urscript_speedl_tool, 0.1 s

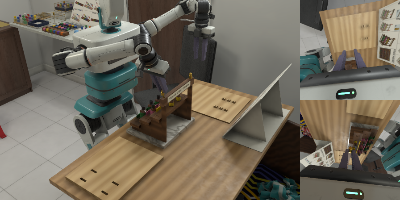R 33 619 1149, 28 89 37, -80 0 60, 14. L 239 640 1520, 0 100 0, 80 0 -60, 32. Base. Camera 922, -2 51 86, 100 3 0

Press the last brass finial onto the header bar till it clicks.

speedl(in_tool([-0.010, -0.003, 0.027, 0.00, 0.00, 0.00]), a=5) # right
rq_move(255) # right
speedl(in_tool([0.000, 0.000, 0.000, 0.00, 0.00, 0.00]), a=5) # left
rq_move(191) # left
set_base([0.000, 0.000, 0.00])
